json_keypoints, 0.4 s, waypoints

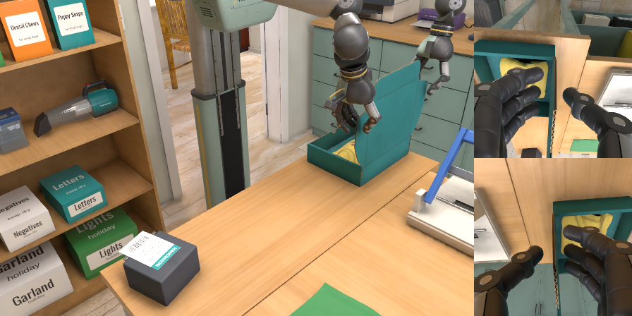R 686 -155 211, 0 26 -96, -100 -1 -1, 22, tips 0 -20 144, 23 20 146, 0 20 146, -23 19 146. L 681 161 209, 0 -26 -97, 100 0 0, 24, tips 0 20 145, 23 -19 146, 0 -22 147, -23 -22 147. Base. Camera 1220 -960 706, -67 52 -52, 64 76 -7
{"right": {"points": [685.4, -186.8, 326.5, 707.1, -154.9, 210.9, 664.7, -155.4, 210.6], "thumb": [0.0, -20.2, 144.4], "index": [23.0, 19.9, 146.5], "middle": [0.0, 19.9, 146.4], "ring": [-23.0, 19.5, 146.5]}, "left": {"points": [681.2, 192.3, 325.0, 702.9, 161.1, 209.0, 658.6, 161.2, 209.2], "thumb": [0.0, 20.4, 145.1], "index": [23.0, -19.2, 146.4], "middle": [0.0, -21.6, 146.6], "ring": [-23.0, -21.5, 146.5]}, "base": [0.0, 0.0, 0.000]}

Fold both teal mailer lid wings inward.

{"right": {"points": [684.0, -186.3, 327.0, 705.5, -154.4, 211.4, 663.5, -154.8, 211.1], "thumb": [0.0, -21.0, 144.4], "index": [23.0, 19.2, 146.5], "middle": [0.0, 19.4, 146.4], "ring": [-23.0, 18.8, 146.5]}, "left": {"points": [680.6, 193.6, 324.4, 701.2, 162.3, 208.4, 659.1, 162.4, 208.5], "thumb": [0.0, 21.2, 145.0], "index": [23.0, -18.6, 146.9], "middle": [0.0, -18.9, 146.5], "ring": [-23.0, -18.9, 146.5]}, "base": [-0.1, 0.0, 0.000]}
